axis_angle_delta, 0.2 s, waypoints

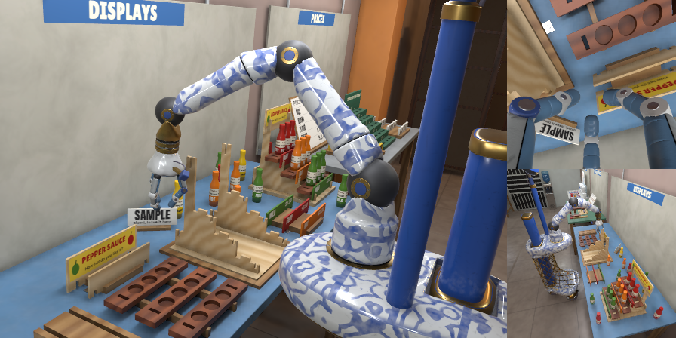R 586 64 207, 8 -1 -100, 78 63 5, 31, tips 0 -24 146, 20 12 146, -20 12 146. Base. Camera -145 1007 715, 42 -85 -32, -88 -47 9

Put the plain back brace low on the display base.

position: 3.0 5.0 -4.0; rotation: 0.09 0.10 -0.99 16.7; gripper: 3.0; thumb: 0.0 0.0 0.0; index: 0.0 0.0 0.0; middle: 0.2 -0.1 -0.1
base: 0.0 0.0 0.0
